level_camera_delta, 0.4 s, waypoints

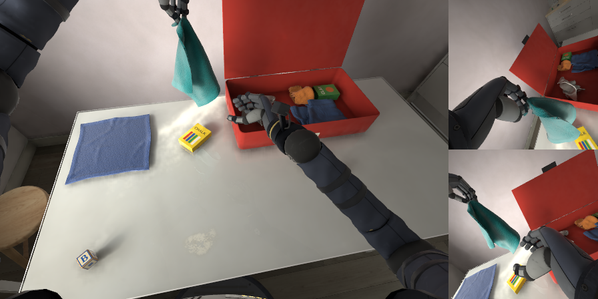R 30 417 441, -84 41 35, 33 -14 94, 42, tips 15 19 124, 21 75 125, 4 75 125, -13 76 122, -27 79 109. L -118 244 596, 11 98 16, -59 20 -79, 0, tips 16 -44 122, 22 -60 126, 4 -53 123, -13 -52 122, -28 -54 109. Base. Head 0 54. Camera 666, 0 81 59, 100 0 0

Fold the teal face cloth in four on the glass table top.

R440492536501510526501t500500500i500500500m500500500r500500500l500500500 L500500500t502484493i499514495m500501499r500500500l500499500 B500500500 E499500
